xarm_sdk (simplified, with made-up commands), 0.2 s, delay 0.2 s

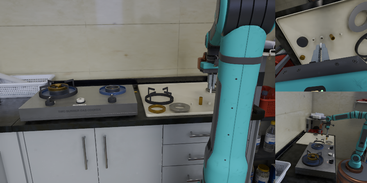R 523 -160 99, 0 0 -100, 0 100 0, 6. Camera -461 302 402, 95 -9 -30, -10 -99 -2
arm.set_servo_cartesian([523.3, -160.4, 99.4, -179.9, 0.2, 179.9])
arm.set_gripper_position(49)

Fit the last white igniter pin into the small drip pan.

arm.set_servo_cartesian([539.9, -31.0, 141.2, -180.2, 0.2, 180.0])
arm.set_gripper_position(3)
